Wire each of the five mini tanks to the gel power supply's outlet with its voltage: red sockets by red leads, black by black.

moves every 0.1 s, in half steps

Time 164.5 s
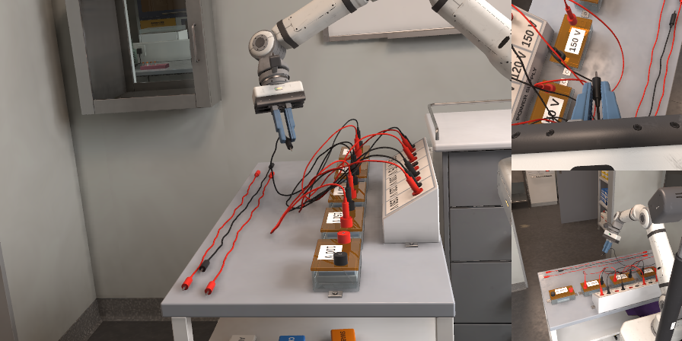C514 R507582632514584447402504481011e582498644

R570474574519468503500
R571476572519466503500
R576478564519466503500
R578478559520468505500
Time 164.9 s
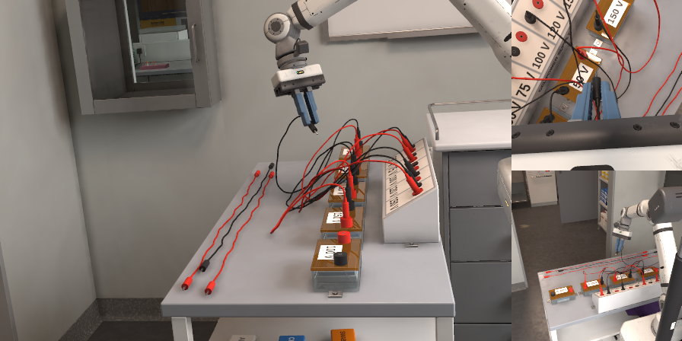C514 R520578645521590461408505462011e591490645

R581482553519468507500
R583482546519466507500
R585486537519466509500
R589486532519468509500
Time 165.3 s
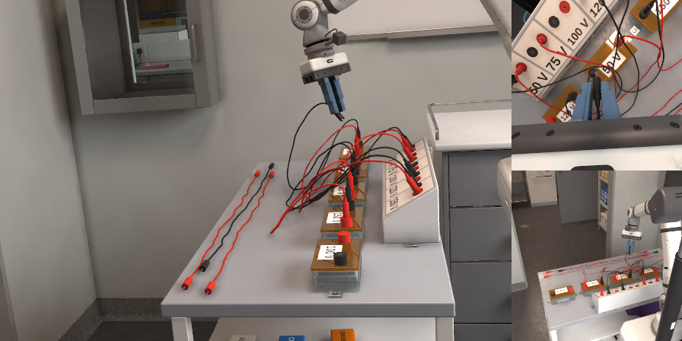C514 R539574656522596481420506440011e606481642

R594488524517468510500
R594490518515468510500
R593494514516468512500
R591496513514468513500
